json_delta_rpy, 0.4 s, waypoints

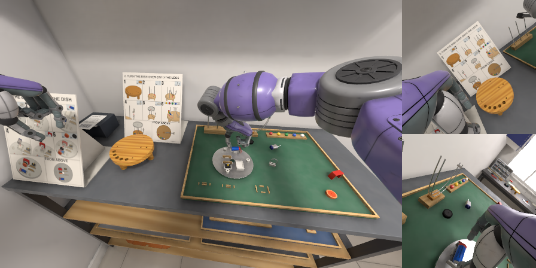R 572 -144 56, -3 -4 -100, 1 -100 4, 26, tips 15 18 124, 15 75 125, 6 44 74, -10 40 65. L 421 332 250, 1 0 -100, -99 15 0, 16, tips 15 -25 124, 15 -69 126, 7 -44 74, -10 -40 66. Base. Head 0 39. Camera 186 0 425, 78 0 -63, 0 -100 0

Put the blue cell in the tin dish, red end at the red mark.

{"right": {"position": {"x": -0.1, "y": -1.6, "z": -3.5}, "rotation": {"roll": -0.2, "pitch": -0.2, "yaw": 0.7}, "thumb": {"thumb_x": 0.0, "thumb_y": 0.1, "thumb_z": 0.0}, "index": {"index_x": -0.1, "index_y": 0.6, "index_z": 0.0}, "middle": {"middle_x": 0.0, "middle_y": -0.1, "middle_z": 0.2}, "ring": {"ring_x": 0.0, "ring_y": 0.0, "ring_z": 0.1}}, "left": {"position": {"x": 0.1, "y": 0.0, "z": -0.1}, "thumb": {"thumb_x": 0.2, "thumb_y": -0.1, "thumb_z": 0.1}, "index": {"index_x": -0.1, "index_y": 0.3, "index_z": 0.0}, "middle": {"middle_x": -0.1, "middle_y": 0.0, "middle_z": -0.3}, "ring": {"ring_x": 0.0, "ring_y": 0.0, "ring_z": 0.1}}, "base": {"forward": 0.0, "left": -0.1, "turn_left": 0.0}, "head": {"pan": 0.1, "tilt": 0.0}}
